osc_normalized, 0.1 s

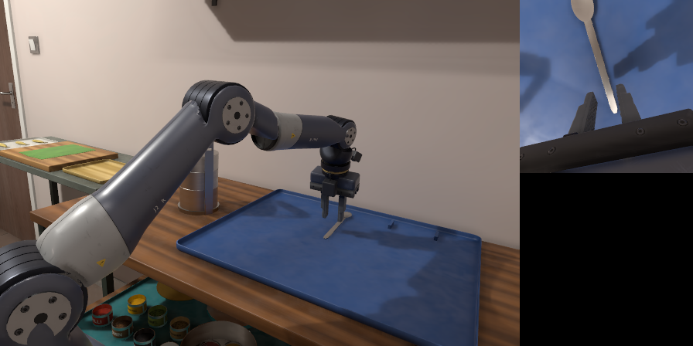R 702 -180 55, 21 1 -98, 2 -100 -1, 30. Base. Camera -133 -445 401, 83 49 -28, 52 -85 5

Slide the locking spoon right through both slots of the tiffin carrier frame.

[0.000, -0.002, 0.004, 0.000, 0.000, 0.000, 0.45, 0.000, 0.000, 0.000]
